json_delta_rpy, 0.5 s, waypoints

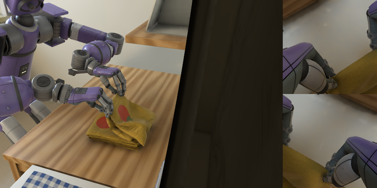R 584 -148 141, 52 29 -81, 77 24 58, 0, tips 16 39 125, 22 54 127, 7 53 127, -13 47 122. L 562 -19 141, 58 -10 -81, -81 -3 -58, 1, tips 16 -38 125, 22 -54 127, 5 -54 128, -13 -47 121. Base. Camera 942 -735 592, -32 81 -49, 92 39 3

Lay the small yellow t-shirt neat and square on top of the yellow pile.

{"right": {"position": {"x": -38.9, "y": -6.3, "z": -47.0}, "rotation": {"roll": 2.0, "pitch": -6.1, "yaw": 0.2}, "thumb": {"thumb_x": 5.2, "thumb_y": 38.8, "thumb_z": -21.2}, "index": {"index_x": -2.9, "index_y": -25.1, "index_z": -12.9}, "middle": {"middle_x": -1.7, "middle_y": -13.7, "middle_z": -7.6}, "ring": {"ring_x": 0.0, "ring_y": 0.1, "ring_z": -0.1}}, "left": {"position": {"x": -40.0, "y": -6.8, "z": -47.3}, "rotation": {"roll": 0.2, "pitch": -6.4, "yaw": -0.1}, "grip": 0.00, "thumb": {"thumb_x": 4.0, "thumb_y": -38.7, "thumb_z": -21.0}, "index": {"index_x": -2.7, "index_y": 25.7, "index_z": -13.2}, "middle": {"middle_x": -0.2, "middle_y": 16.0, "middle_z": -9.1}, "ring": {"ring_x": 0.1, "ring_y": -0.7, "ring_z": 0.4}}}
